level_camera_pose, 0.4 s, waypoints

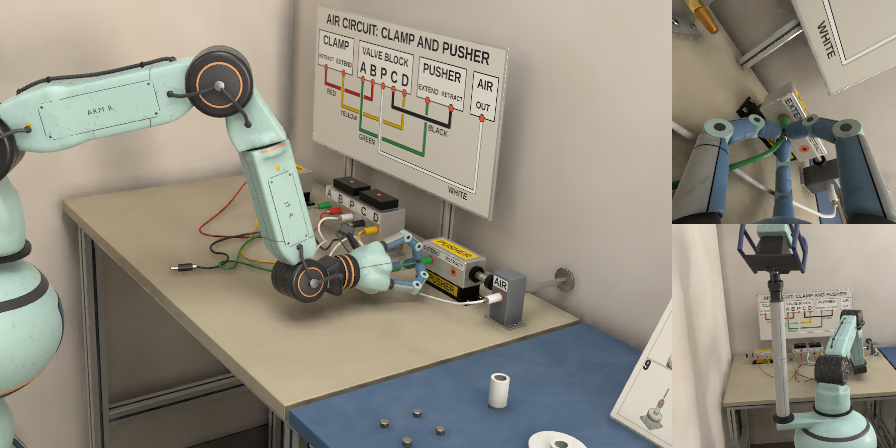R 179 619 1536, 85 6 53, 48 -50 -72, 8, tips 0 -12 132, 10 5 132, -11 6 132. Base. Camera 671, 2 34 94, 100 -4 0
R545655634585506553548450428008t500500500i500500500m500500500 B500500500

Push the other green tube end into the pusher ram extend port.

R548655636585506553548450428008t500518486i476486477m524487477
